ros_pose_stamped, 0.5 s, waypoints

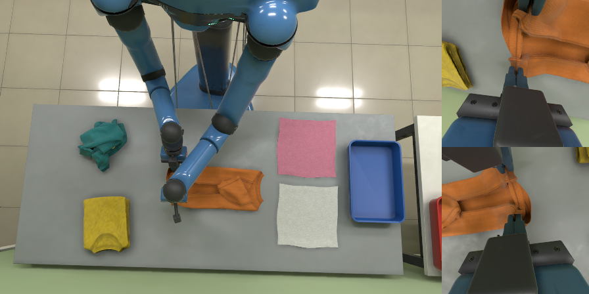R 473 -19 98, 47 7 -88, 17 -99 1, 4. L 587 2 100, 11 -10 -99, -17 98 -12, 6. Base. Camera 577 180 1452, -17 -3 -99, -21 98 1
right_pose: {position: {x: 0.4735, y: -0.0189, z: 0.0981}, orientation: {x: -0.966, y: -0.085, z: -0.245, w: 0.014}}
right_gripper: {position: 0.0044}
left_pose: {position: {x: 0.5869, y: 0.0023, z: 0.0999}, orientation: {x: -0.086, y: 0.993, z: -0.057, w: 0.051}}
left_gripper: {position: 0.0060}
base: {forward: 0.0000, left: 0.0000, turn_left: 0.000}

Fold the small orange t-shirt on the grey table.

right_pose: {position: {x: 0.4702, y: 0.0151, z: 0.1221}, orientation: {x: -0.957, y: -0.085, z: -0.278, w: 0.014}}
right_gripper: {position: 0.0035}
left_pose: {position: {x: 0.5817, y: 0.0359, z: 0.1239}, orientation: {x: -0.086, y: 0.991, z: -0.074, w: 0.073}}
left_gripper: {position: 0.0000}
base: {forward: 0.0000, left: 0.0001, turn_left: 0.000}
